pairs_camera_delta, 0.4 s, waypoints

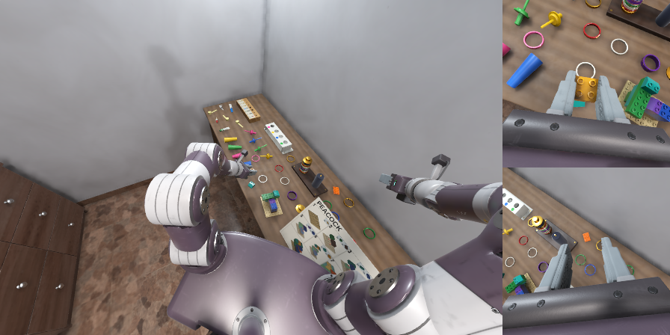R 482 44 573, 23 -12 96, 94 27 -20, 43. L 5 15 914, 56 6 83, 61 64 -46, 31. Base. Camera 905, 0 -60 -80

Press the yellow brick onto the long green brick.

R: position x=+1 y=+0 z=+0 rotation rx=+0.1 ry=-0.1 rz=+0.0 | L: position x=+79 y=+81 z=-21 rotation rx=+0.1 ry=+12.1 rz=+16.2 grip=-31 | base forward=+0 left=+0 turn_left=+0.0
